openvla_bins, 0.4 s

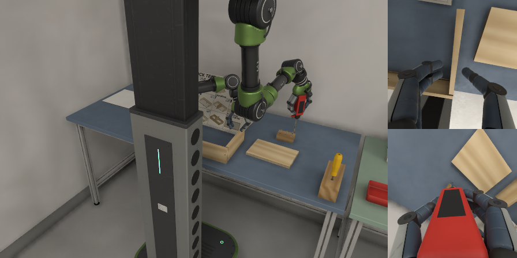R 515 -94 1531, 1 87 50, -97 13 -22, 35, tips 0 -26 144, 12 26 146, -12 26 146. L 214 -10 1547, -9 84 54, 87 33 -37, 36, tips 0 27 145, 12 -26 146, -12 -26 146. Base. Camera 905, -1 -86 -50

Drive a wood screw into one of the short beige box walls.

108 109 182 127 94 109 41 128 128 128 128 128 128 128 128 128 128 128 128 128 128 128 72 128 128 128 128 128 128 128 128 128 128 128 128
